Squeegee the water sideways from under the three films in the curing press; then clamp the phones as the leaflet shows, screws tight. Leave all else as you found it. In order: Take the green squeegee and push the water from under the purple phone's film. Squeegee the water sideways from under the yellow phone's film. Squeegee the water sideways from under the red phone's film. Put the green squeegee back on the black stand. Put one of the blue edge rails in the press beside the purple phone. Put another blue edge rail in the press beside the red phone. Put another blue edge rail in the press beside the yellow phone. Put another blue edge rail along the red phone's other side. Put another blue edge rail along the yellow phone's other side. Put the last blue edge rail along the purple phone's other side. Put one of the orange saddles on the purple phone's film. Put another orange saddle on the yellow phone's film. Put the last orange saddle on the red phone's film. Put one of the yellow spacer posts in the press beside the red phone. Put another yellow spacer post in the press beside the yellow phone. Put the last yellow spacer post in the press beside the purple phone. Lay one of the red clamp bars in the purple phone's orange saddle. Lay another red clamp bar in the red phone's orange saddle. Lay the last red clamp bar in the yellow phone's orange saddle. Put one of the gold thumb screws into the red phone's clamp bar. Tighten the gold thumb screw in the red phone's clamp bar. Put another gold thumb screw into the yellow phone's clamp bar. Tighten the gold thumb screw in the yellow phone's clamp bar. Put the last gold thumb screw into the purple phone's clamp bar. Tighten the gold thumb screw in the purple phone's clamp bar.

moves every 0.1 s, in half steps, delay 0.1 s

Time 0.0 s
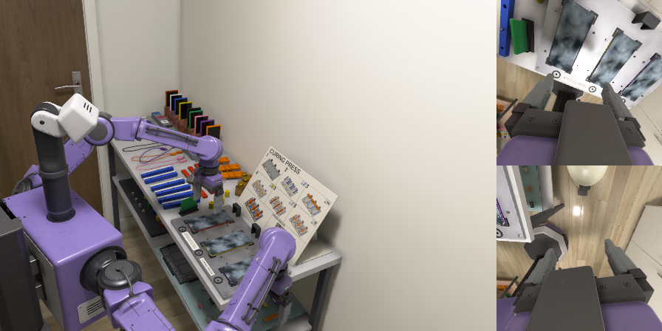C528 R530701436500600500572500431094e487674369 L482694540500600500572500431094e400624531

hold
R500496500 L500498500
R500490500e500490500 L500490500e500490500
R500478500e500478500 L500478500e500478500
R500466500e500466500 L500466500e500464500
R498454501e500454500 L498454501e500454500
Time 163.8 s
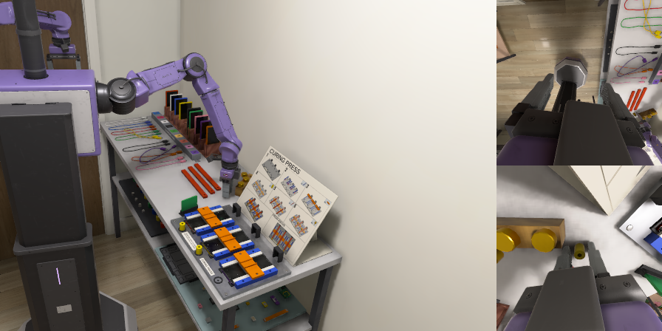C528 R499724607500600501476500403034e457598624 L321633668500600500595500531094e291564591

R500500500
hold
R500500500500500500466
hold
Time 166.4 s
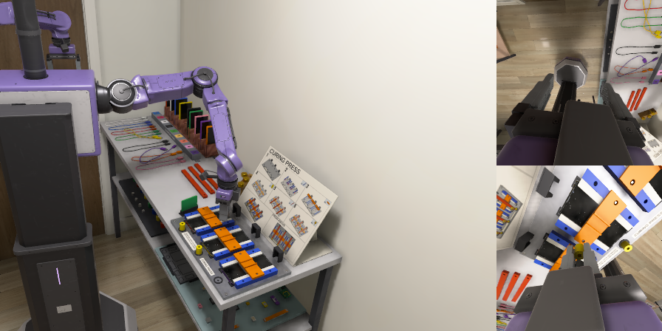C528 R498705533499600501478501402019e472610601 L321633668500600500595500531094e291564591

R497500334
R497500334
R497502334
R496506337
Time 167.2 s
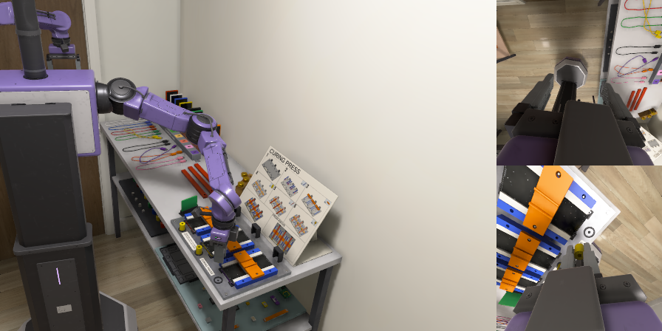C528 R497709485499600501479501402019e472636563 L321633668500600500595500531094e291564591

R501542479
R502524495
hold
hold
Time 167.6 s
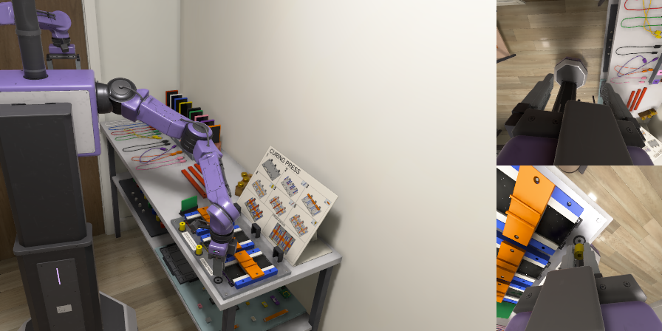C528 R497715483499600500478500402019e470640559 L321633668500600500595500531094e291564591

hold
R500514500500504500500
R500526500500506500500
R500532500
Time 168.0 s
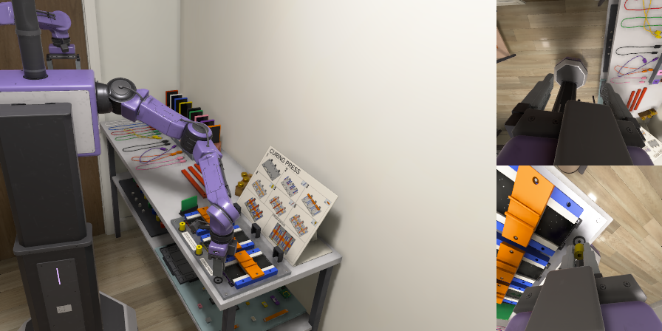C528 R497716483499600501477500403019e469640559 L321633668500600500595500531094e291564591

R502530499
R500524500
R500520500
hold
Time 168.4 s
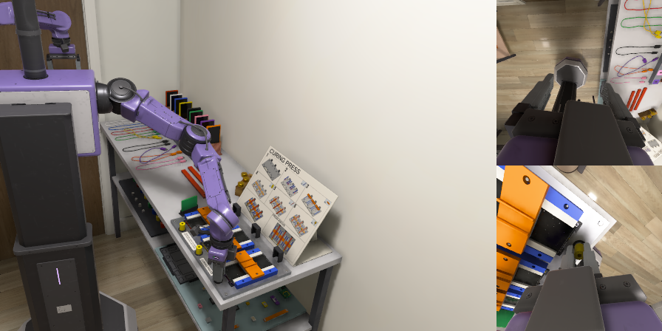C528 R497721483499600501476500403019e468642558 L321633668500600500595500531094e291564591

hold
R500502500
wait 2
R500502500500500500510
hold
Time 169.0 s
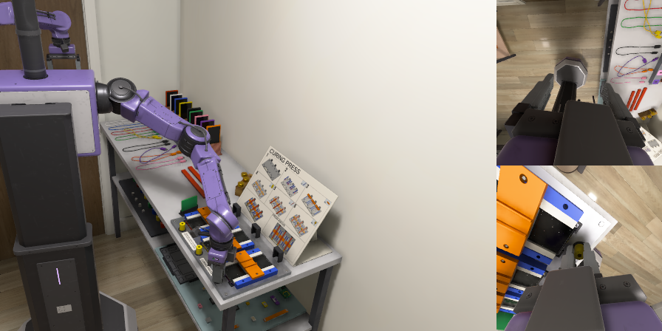C528 R497721483500600500476500403020e468642557 L321633668500600500595500531094e291564591

hold
hold
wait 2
R500476500
R499450503
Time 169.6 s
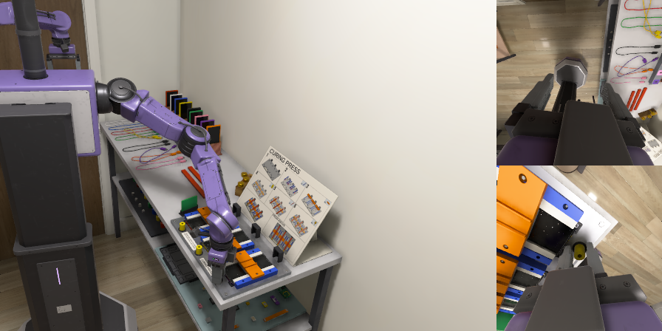C528 R497722483500600500476500403029e468642557 L321633668500600500595500531094e291564591

R499424516500498500500e520470541
R494416538500492500504
R494428579500468500500
R489450614500444500500
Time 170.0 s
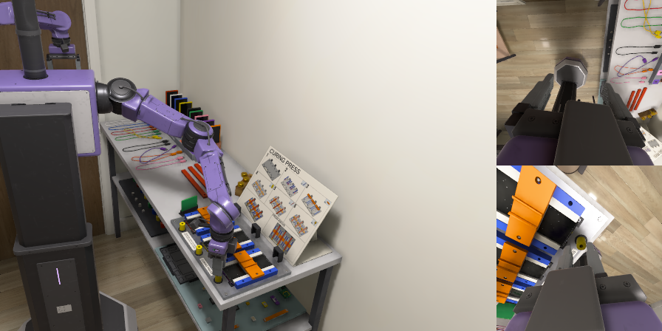C528 R497711486500600500478500402033e472636566 L321633668500600500595500531094e291564591

R486474645500426500500
R484488659501420502500
R481496667499420503500
R482498669499420503500
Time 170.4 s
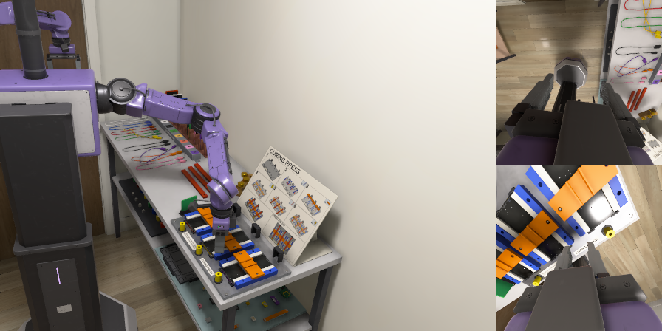C528 R495706507501600500515500401033e475624588 L321633668500600500595500531094e291564591

R480500670501420502500e476374607
R480500670501420502500
R480500670501420502500
R482500669501420502500
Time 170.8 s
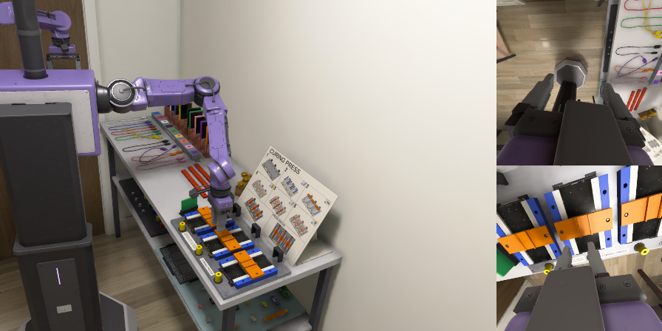C528 R493706534501600499554499416033e471605604 L321633668500600500595500531094e291564591

R482500669501418502500
R482500669501420502500
R484498668501420502500
R484498668500420500500
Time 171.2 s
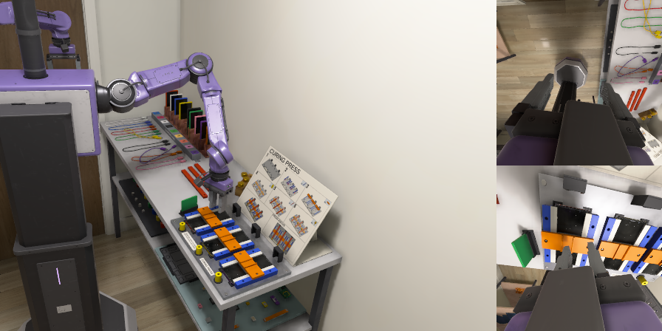C528 R490706560500600500585500447033e462591615 L321633668500600500595500531094e291564591

R484498668500420500500
R482500669500422500500
R483500666500422500500
R483500666500422500500
